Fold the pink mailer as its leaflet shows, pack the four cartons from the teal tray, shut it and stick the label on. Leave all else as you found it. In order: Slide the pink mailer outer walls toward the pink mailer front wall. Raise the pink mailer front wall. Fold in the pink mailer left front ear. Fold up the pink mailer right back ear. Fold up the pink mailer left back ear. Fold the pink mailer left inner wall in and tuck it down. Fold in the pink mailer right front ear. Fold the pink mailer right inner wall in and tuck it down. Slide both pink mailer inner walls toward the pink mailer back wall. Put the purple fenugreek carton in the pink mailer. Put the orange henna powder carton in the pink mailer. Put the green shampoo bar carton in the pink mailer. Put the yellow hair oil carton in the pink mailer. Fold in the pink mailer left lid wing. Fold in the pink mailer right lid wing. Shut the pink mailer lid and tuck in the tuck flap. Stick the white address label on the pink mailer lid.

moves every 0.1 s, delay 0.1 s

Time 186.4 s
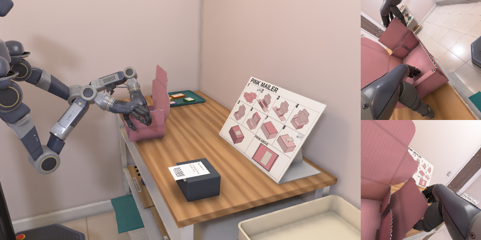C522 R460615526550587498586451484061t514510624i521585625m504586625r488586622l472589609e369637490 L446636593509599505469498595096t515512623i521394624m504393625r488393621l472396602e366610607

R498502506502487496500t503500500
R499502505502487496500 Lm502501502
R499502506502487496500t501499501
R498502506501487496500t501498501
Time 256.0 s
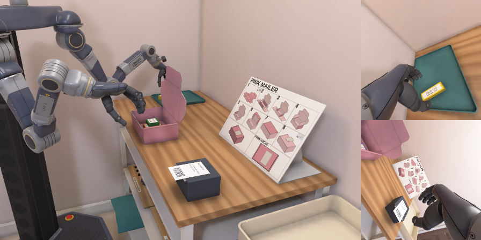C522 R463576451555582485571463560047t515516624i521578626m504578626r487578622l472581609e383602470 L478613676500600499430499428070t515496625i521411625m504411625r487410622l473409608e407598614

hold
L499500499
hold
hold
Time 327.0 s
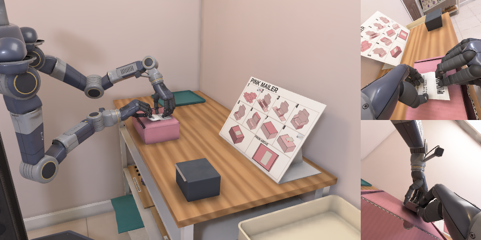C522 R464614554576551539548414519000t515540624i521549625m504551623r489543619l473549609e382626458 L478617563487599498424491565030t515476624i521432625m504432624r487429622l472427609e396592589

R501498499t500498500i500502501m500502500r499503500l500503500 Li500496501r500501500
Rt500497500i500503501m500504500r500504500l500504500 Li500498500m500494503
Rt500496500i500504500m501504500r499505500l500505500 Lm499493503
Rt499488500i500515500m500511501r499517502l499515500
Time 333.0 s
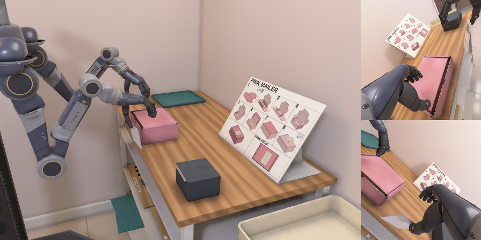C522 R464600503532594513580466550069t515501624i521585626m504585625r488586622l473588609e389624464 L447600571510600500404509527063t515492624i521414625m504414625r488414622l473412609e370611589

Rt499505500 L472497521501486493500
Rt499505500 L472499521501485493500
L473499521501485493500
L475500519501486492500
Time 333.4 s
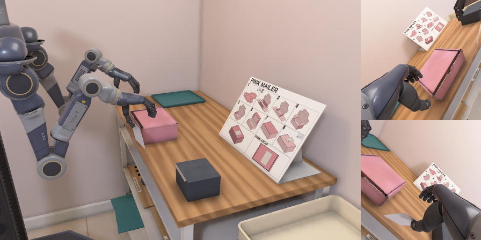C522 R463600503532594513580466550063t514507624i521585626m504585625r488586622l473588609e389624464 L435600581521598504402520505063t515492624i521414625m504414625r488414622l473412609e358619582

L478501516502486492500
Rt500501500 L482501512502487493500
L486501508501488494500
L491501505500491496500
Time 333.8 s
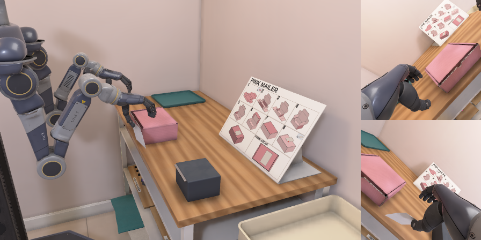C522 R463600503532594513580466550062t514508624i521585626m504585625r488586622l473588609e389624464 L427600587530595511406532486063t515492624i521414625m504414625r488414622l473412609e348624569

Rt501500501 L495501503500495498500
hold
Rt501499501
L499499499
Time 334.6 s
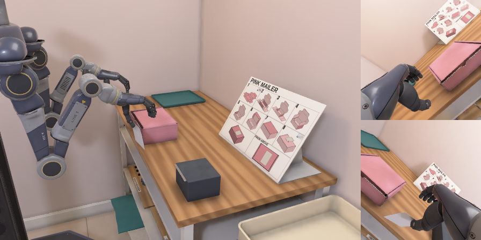C522 R464600503532594513580466550064t515506624i521585626m504585625r488586622l473588609e389624464 L426600588531594512407533482063t515492624i521414625m504414625r488414622l473412609e346625566

hold
hold
R504487503501502496500t500501500i500494500m500493500r500493500l500492500 L505501501500505503500t500494500i500507500m500507500r500507500l500506500
R510475508502504492500i500489500m500488500r500488500l500487500e514496517 L511503503500511507500t500488500i500512500m500512500r500512500l500512500
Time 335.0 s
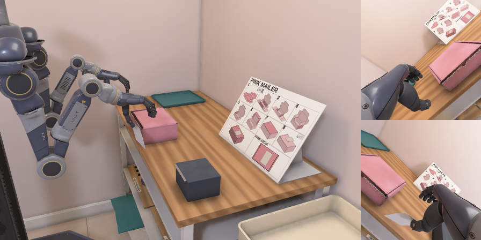C522 R464599503532594513580466550064t515506624i521585626m504585625r488586622l473588609e389624464 L427600588531594512407533483062t515492624i521414625m504414625r488414622l473412609e346625566

R514472516502505491500i500489500m500488500r500488500l500487500 L516504505500513509500i500512500m500512500r500512500
R515475522502505491500i500488500m500488500r500488500l500488500 L518505506500514510500t500489500m500507500r500507500l500509500
R515481527502505490500t500505500i500498499m500500499r500495500l500496500 L519505505499514509500t500497500i500505500m500505500r500505500l500504500
R513487532502505490500t501519499i499494498m500499499 L520504504499513509500t500497500r500504500l500503500e518483530
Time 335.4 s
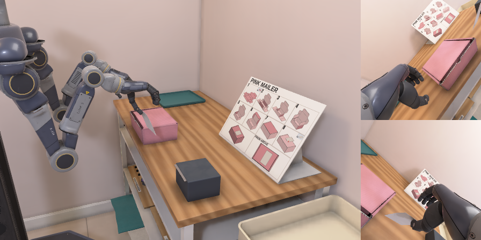C522 R472587513548587512577452542048t515508624i521570626m504570625r488570622l472571609e397622473 L435603591518598506402517505036t515478625i521428625m504427625r488427622l473426609e356619583

R510493535502505490500t502535494i499488496m500497498 L520504504500513509500t500497499e518482528
R507498536502505490500t503543488i499481494m500491497 L519505505500513509500t501484496i499508498m500505498r500501500
R504502537502504491500t503531489 L517504504500513508500t500495499i500503499m500502499
R502503538502504491500t502523489i500483495m500485497r500494500l500494500 L515503503500513508500t501488497i500507499m500504499
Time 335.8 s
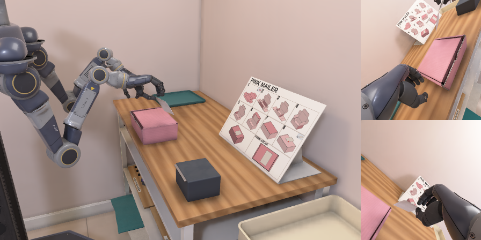C522 R476585529560579510572440535000t517547617i520557621m504565622r488571622l472572609e396621477 L443605593504600503403503525020t516468622i521434624m504432624r488430622l473427609e365611594

R499504538502505490500t501513494i500484495m500487498r500487500l500487500 L512502502500512508500t499508502i500496501m500498501
R496504539502505490500t501511495i499482494m500489498r500487500l500487500 L509501501499510507500
R494505538503505490500t501510496i498484495m500492499r500488500l500489500 L505501501499507504500i500495501
R492505536503504490500t500505499i498487496m500494500r500492500l500493500 L503500500500504502500t500504501
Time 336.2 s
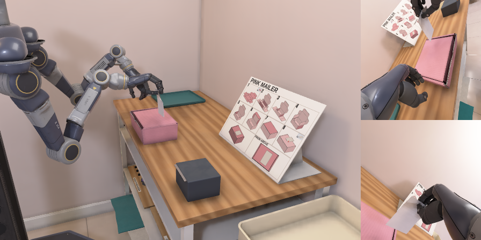C522 R476587547572569507565429527000t517547617i520555623m504556623r487557622l472559609e395620481 L447606594494600502408494540030t515475624i521431625m504430625r488430622l473427609e371605599

R492505530502504491500t500498502i500491498m500498501
R493504522502504492500t499492504i500495499m501500501
R496502512501503495500t499490504i500497499m501502501
R498500505t499489504i500499500
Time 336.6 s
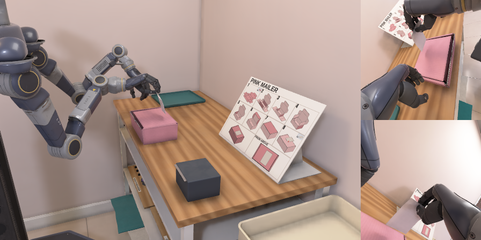C522 R473589558580560505558422522000t516539622i520552624m504556625r487552622l472555609e395618484 L448606594493600503409493541031t515477625i521430625m504430625r488430622l473427609e372604599

R499500501501500499500t500492502i500503501m500501500
Rt499494501i500504501
R499500498500500500500
Rt499499501i501509501m500506501r500510500l500507500
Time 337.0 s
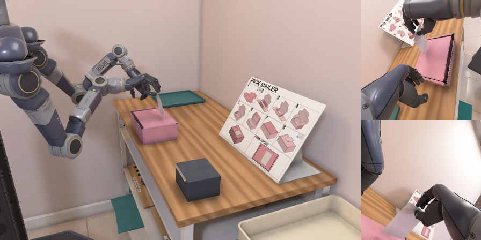C522 R473589558580560505557421522010t515531624i520555624m504557625r487552622l472555609e395618484 L448606594493600503409493541031t515477625i521430625m504430625r488430622l473427609e372604599

Rt499498501i501510501m500508501l500511500
Rt500498501r500508499
Rr500506500l500507500
Rt500498500
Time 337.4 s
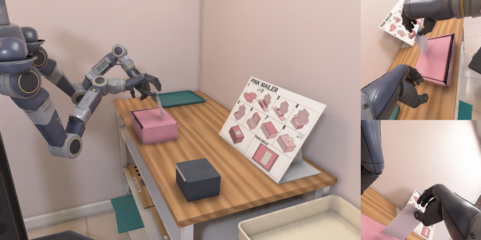C522 R473589558580560505558421522021t515529625i521564625m504564626r487562621l472565609e395618484 L448606594493600503409493541031t515477625i521430625m504430625r488430622l473427609e372604599

Rt500499500
hold
hold
R507500501502498501500
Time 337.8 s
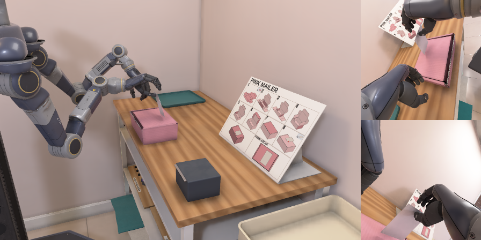C522 R473589558580560505558421522022t515528625i521565625m504565626r487565622l472567609e395618484 L448606594493600503409493541031t515477625i521430625m504430625r488430622l473427609e372604599

R514502503503496501500
R516503503504495501500t500501500
R513504503504495501500
R508503501
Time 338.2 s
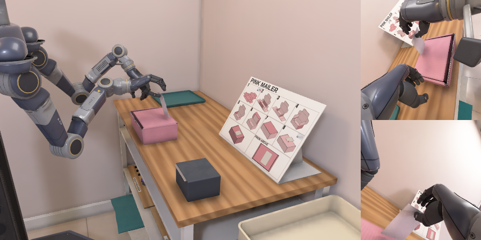C522 R480590560578561513558421522021t515528625i521565625m504565626r487565622l472567609e397618484 L448606594493600503409493541031t515477625i521430625m504430625r488430622l473427609e372604599

R503501500
hold
R500499499
Rt500501499
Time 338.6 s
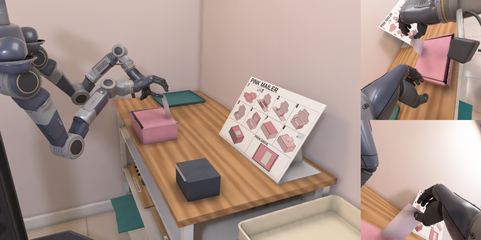C522 R481591561578561514558421522021t515528625i521565625m504565626r487565622l472567609e397618484 L448606594493600503409493541031t515477625i521430625m504430625r488430622l473427609e372604599

hold
hold
hold
hold
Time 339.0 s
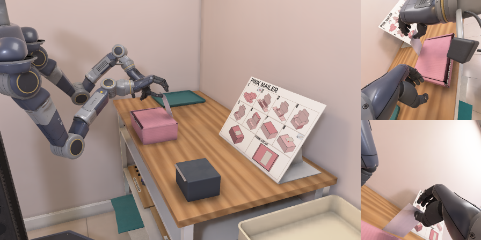C522 R481591561578561514558421522020t515530624i521565625m504565626r487565622l472567609e397618484 L448606594493600503409493541031t515477625i521430625m504430625r488430622l473427609e372604599

R499499498
Rt500500501
hold
Rt500499501
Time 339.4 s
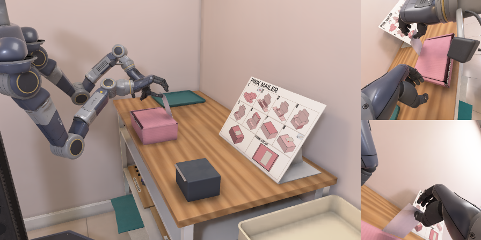C522 R481591561578561514557421522020t515529624i521565625m504565626r487565622l472567609e397618484 L448606594493600503409493541031t515477625i521430625m504430625r488430622l473427609e372604599

hold
hold
hold
R498503498
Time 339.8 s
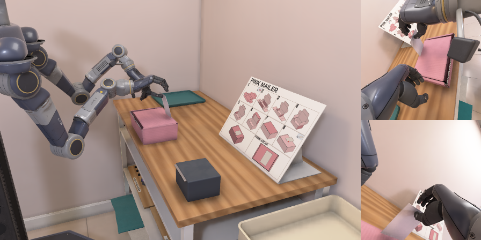C522 R481591561578561514558421522021t515529625i521565625m504565626r487565622l472567609e397618484 L448606594493600503409493541031t515477625i521430625m504430625r488430622l473427609e372604599

R495506497
R488508495
R483509492501500499500t500500499
R481511492
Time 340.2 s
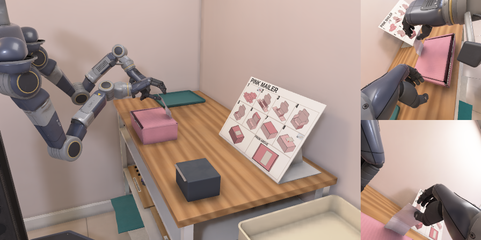C522 R476594559579560514557421521021t515529625i521565625m504565626r487565622l472567609e394620480 L448606594493600503409493541031t515477625i521430625m504430625r488430622l473427609e372604599

R481512492500500499500
R483514492
R485516493 L501499497
R486517494 L509499488500503501500
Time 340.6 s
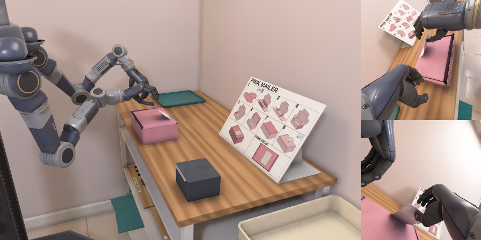C522 R469601556579560514556420521021t515529624i521565625m504565626r487565622l472567609e390623474 L448606593493600503409493541031t515477625i521430625m504430625r488430622l473427609e372604599

R488519494 L518499478499506502500
R491520495t501500501 L525499470498508502500
R492519496 L529499465498508502500
R494516497 L530501463498507502500
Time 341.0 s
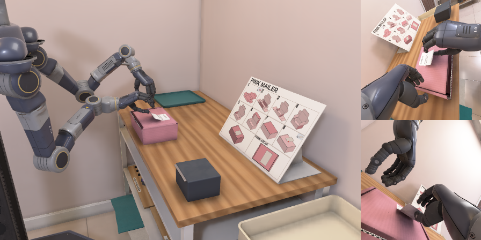C522 R465609555579560514556420521021t515529625i521565625m504565626r487565622l472567609e387624469 L458606582490599501414491551031t515477625i521430625m504430625r488430622l473427609e382599597

R496513498 L529503462498507501500
R498507498 L526506464499507501500
R499502499 L523510467499507502500
Rt500499500 L515516474498508502500
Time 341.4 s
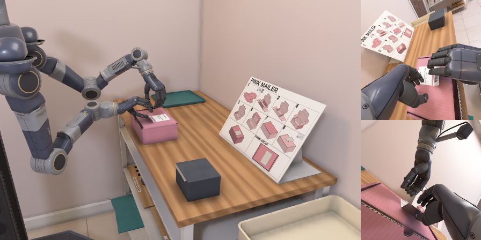C522 R463613554579560514556420521020t515530624i521565625m504565626r487565622l472567609e386624467 L470609566486599500421489560031t515477625i521430625m504430625r488429622l473427609e392594591

L507519483498507501500
Rt500498500 L502518492499504500500
L500513497
L499510499
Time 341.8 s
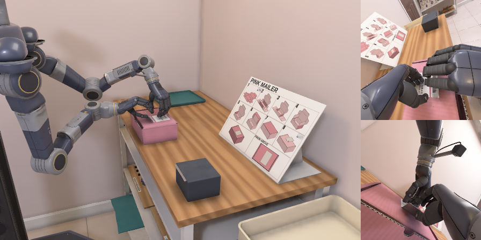C522 R464613554579560514556420521020t515530624i521565625m504565626r487565622l472567609e386624467 L472617561485599499425489566031t515477625i521430625m504430625r488429622l473427609e393596588

Rt500498500 L499509499
L498509500
Lm500497502
hold
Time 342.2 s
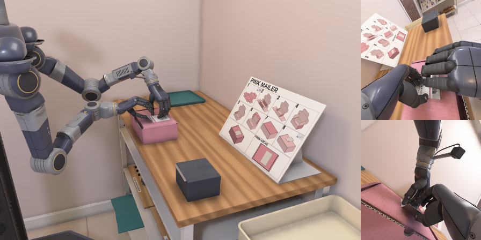C522 R463613554579560514556420521022t515528624i521565625m504565626r487565622l472567609e386624467 L473617561487599499425491566030t515477625i521431625m504433624r488431621l473427609e393596588

Lm500496503r500498501
Rt499501500 Li500498501m500495503
Lm500494503r500497501
R500500500
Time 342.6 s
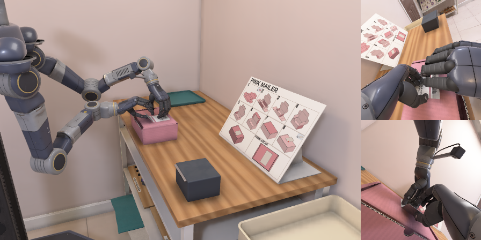C522 R463613554579560514556420521021t515528624i521565625m504565626r487565622l472567609e386624467 L473617561488599499425492566030t515477625i521431625m504433624r488431621l473427609e392596588

R501500500 Lm500493504
R501500500 Li500497501r499497501
Lm500492504
Rt500500501
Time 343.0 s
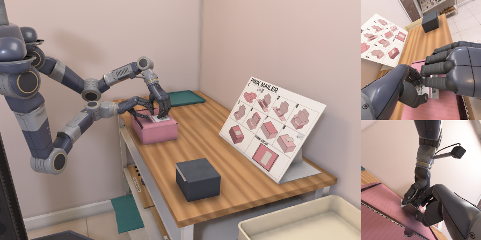C522 R464613554579560514556420521021t515529624i521565625m504565626r487565622l472567609e387624468 L473617561488599499425492566030t515477625i521431626m504432624r487430622l473427609e392596588

Li499497500
R499501499 Lm500491504
R497501499 Lr500498500
R495501498t500499500 Li500498500m500490504
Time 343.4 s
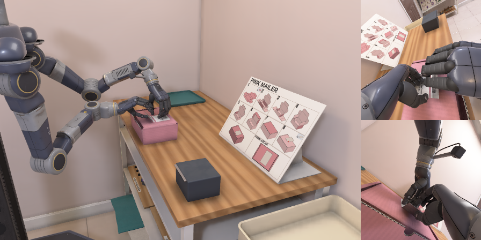C522 R463613554579560514556420521020t515529625i521565625m504565626r487565622l472567609e386624467 L473617561488599499425492566031t515477625i520429626m504432624r487429622l473427609e392596588

R494501497
R493500497 L497509500500500503500
R493498497t499501499 Lm499489504
R493497498t499502499 Li501499500m499488505
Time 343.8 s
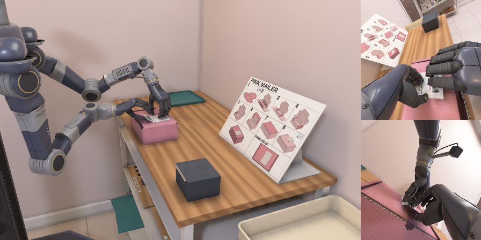C522 R462614553579560514557420521022t516527625i521565625m504565626r487565622l472567609e386625466 L473617561488599499425492566031t515477625i520429625m504432624r487429622l473427609e392596588

Rt498502498
Li501500500m499487505
Rt497502498 Lm499486505r500499500
Rt497502499
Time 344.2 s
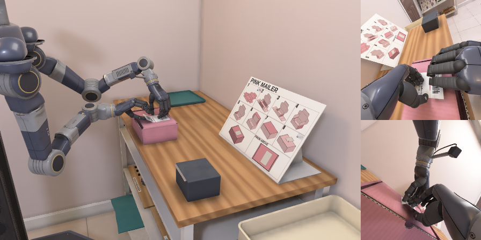C522 R461614553579560514556420521021t516528624i521565625m504565626r487565622l472567609e385625466 L473617561488599499425492566031t515477625i521429625m504432624r487429622l473427609e392597588

R498498500499500503500 Li500501500m499485505
R502499500497500509500
R504500501495500513500 Lm499484505r501500500
R505500501494500514500 Lr500501500
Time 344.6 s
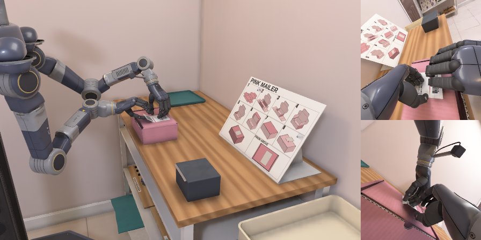C522 R461614553572569511565428524020t515530624i521565625m504565626r487565622l472567609e387624469 L472617561488599499425492566031t515477625i521430625m504431624r487428621l473427609e392597588

R505500501495500514500
R505500500495500515500 Lm499485505
R504501500494500515500t500499501 Lm500485505
R505501501495500514500
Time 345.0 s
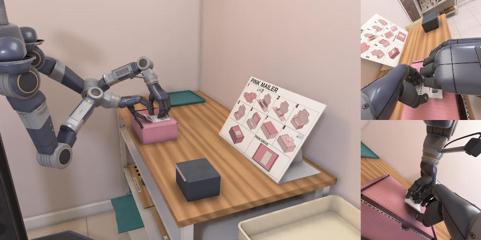C522 R462615554555583505579446530020t514530624i521565625m504565626r487565622l472567609e390622476 L472617561488599499425492566031t515477625i521430625m504431625r487429621l473427609e392596588

R505501501495500514500 Lm500484505
R505502500495500514500
R504502500496500511500t501502500
hold
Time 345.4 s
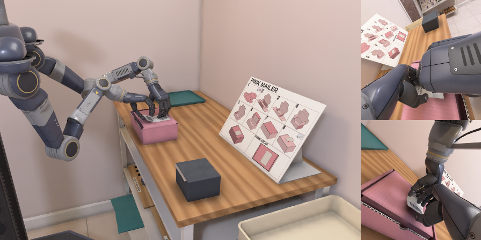C522 R463616554539592499587463533023t514527625i521565625m504565626r487565622l472567609e393619482 L473617561488599499425492566031t515477625i521430625m504431625r487429621l473427609e392596588

Rt501503500 Lm500484506
R501500499 Lm500483506
Rt501504499
R500500499
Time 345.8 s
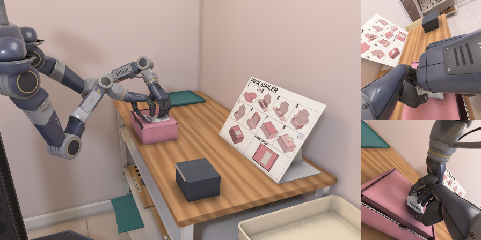C522 R463616554537593498588466533022t514528625i521565625m504565626r487565622l472567609e395619484 L473617562488599499425492565031t515477625i521430625m504431625r487429621l473427609e392596588

R498501498t502503499
R496500498
R495499498
R495499498 Lm499482505
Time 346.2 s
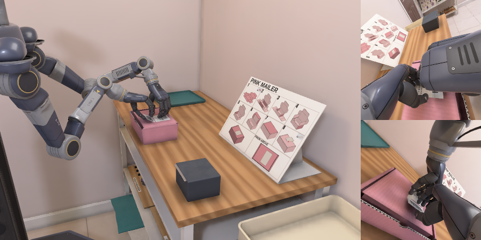C522 R462616553537593498588466533016t516533623i521565625m504565626r487565622l472567609e394619483 L473617561488599499425492566031t515477625i521430625m504431625r487429621l473427609e392596588

Rt500497501 Lm499481505
Rt499497501
hold
R501500500
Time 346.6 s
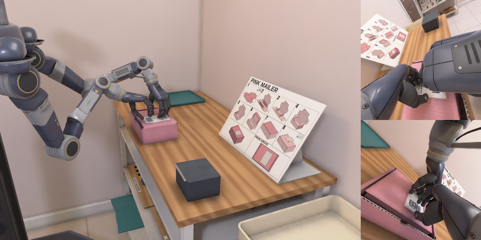C522 R461616553537593499588466533020t515529625i521565625m504565626r487565622l472567609e394619483 L473617561488599499425492565031t515477625i521430625m504431625r487429621l473427609e392596588

R500499499 Lm500481504
R497499498
R496499497
R496498496
R496498496
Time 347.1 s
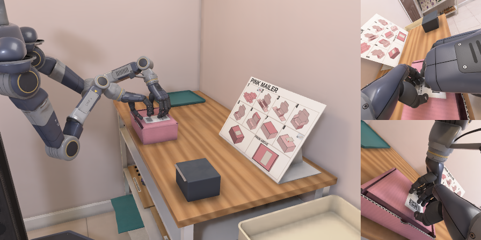C522 R459615552537593499588466533020t515529625i521565625m504565626r487565622l472567609e393619483 L472617562488599499425492565032t515477625i521430625m504430625r487429621l473427609e392596588

hold
hold
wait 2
R501500499
Lm499481505
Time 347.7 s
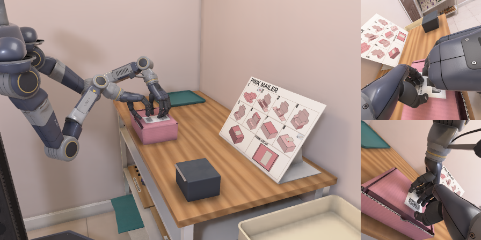C522 R459615552537593498588466533020t515529625i521565625m504565626r487565622l472567609e393620482 L472617562488599499425492565032t515477625i521430625m504430625r487429621l473427609e392596588

hold
R501500499
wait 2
R494498494
R487494489 L498509499
R482490482 L498503499e502497503
R481488476 L499497499
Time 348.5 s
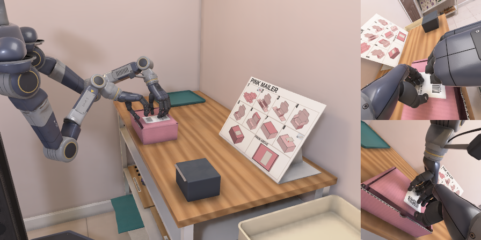C522 R455613549537593499588465533020t515529625i521565625m504565626r487565622l472567609e391621480 L472617562488599499425492565032t515477625i521430625m504430626r487429621l473427609e392596589

R488487472500497501500 L504495500
R497487467501495501500 L508495501m500489502
R504487460502495501500 L508500502m500495501
R507486455502495501500 L506506502m500501500
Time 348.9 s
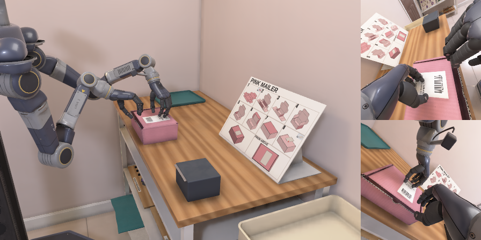C522 R451608536536593502586466537020t515529625i521565625m504565626r487565622l472567609e388624472 L475615562486599499425490566040t515477625i521430625m503413630r487429621l473427609e395593589

R510487454501494501500 L503510502m500508498
R513489455501494501500 L501513502m499509498
R515492456502495501500 L500507502m499510498
R514493460502495501500 L496498503m499511498
